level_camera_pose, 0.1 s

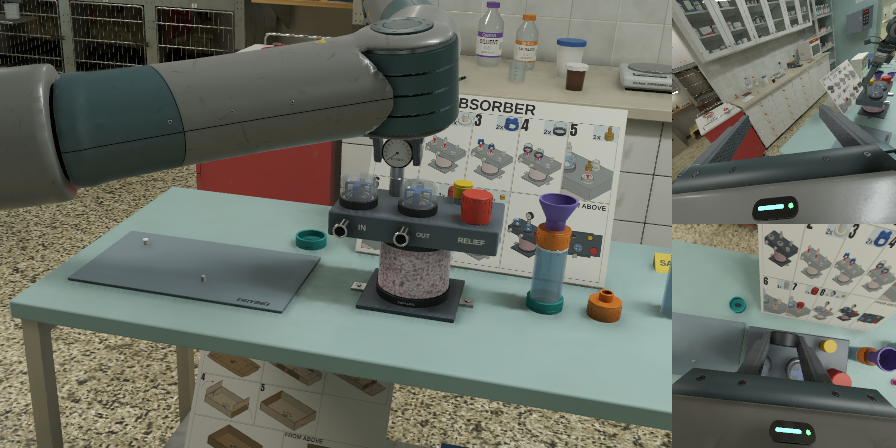R 106 356 1191, 11 92 36, 97 -1 -26, 49. L -517 133 1316, 81 20 55, 53 17 -83, 128. Base. Camera 575, 1 37 93, 100 -3 0
R526589548511592536597499474049 L371533579581520555553517417128 B500500500

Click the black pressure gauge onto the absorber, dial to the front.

R526588548510593536597499474037
